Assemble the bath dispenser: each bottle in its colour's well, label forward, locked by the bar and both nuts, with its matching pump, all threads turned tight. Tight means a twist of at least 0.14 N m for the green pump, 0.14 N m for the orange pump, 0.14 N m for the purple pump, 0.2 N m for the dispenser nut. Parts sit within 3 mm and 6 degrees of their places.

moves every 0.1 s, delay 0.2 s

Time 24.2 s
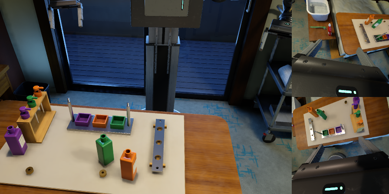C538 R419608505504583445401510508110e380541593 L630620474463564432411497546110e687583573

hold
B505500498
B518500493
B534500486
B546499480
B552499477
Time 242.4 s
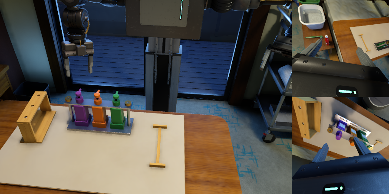C538 R435641468495598480585515550080e387555508 L616620436458564436415497553110e682583530

hold
hold
hold
hold
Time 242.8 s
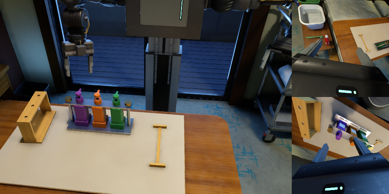C538 R435641468495598480585515550080e387555508 L616620436458564436415497553110e682583530

hold
hold
hold
hold
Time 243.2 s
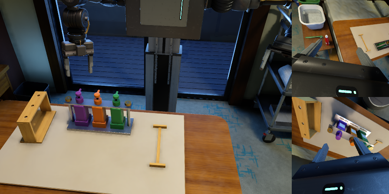C538 R435641468495598480585515550080e387555508 L616620436458564436415497553110e682583530

done
